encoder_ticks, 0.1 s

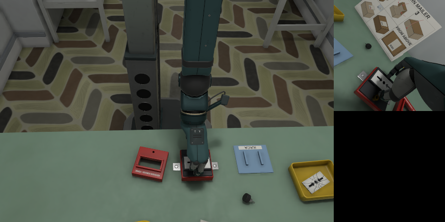R joints 89 77 94 -28 -4, 85 -544 45, -4 0 -100, 7 -100 0, 28, tips 15 15 125, 16 71 126, 7 45 63. Torso joints 936. Base. Camera 15 -859 701, -1 60 -80, 100 3 1
3057,2925,3115,1733,2007,28,15,15,125,16,71,126,7,45,63,936,0,0,2048

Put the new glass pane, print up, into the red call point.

3057,2913,3125,1737,2007,34,16,11,124,16,80,126,7,44,68,936,0,0,2048
